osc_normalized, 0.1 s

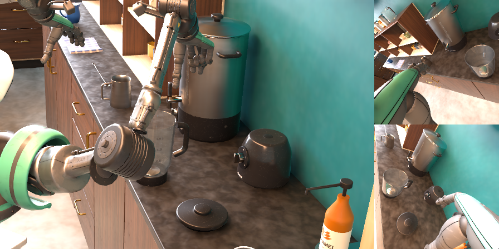R 303 -452 471, 0 0 -100, 100 0 0, 96, tips 15 -12 123, 24 105 125, 6 106 125, -10 40 67, -21 39 61. L 361 -54 420, 0 0 -100, -100 0 0, 96, tips 15 36 106, 21 -130 107, 4 -130 108, -13 -131 105, -30 -124 85. Camera -964 -1021 1011, 82 36 -43, 43 -90 6

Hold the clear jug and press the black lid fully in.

[0.029, -0.008, -0.095, 0.000, 0.000, -0.021, -0.67, 0.000, 0.019, 0.001, 0.000, -0.018, 0.000, 0.000, -0.022, 0.000, 0.000, 0.000, 0.000, 0.000, 0.000, 0.000, 0.043, -0.020, -0.055, -0.078, 0.008, -0.007, -1.00, 0.000, 0.000, 0.000, 0.000, 0.000, 0.000, 0.000, 0.000, 0.000, 0.000, 0.000, 0.000, 0.000, 0.000, 0.000]
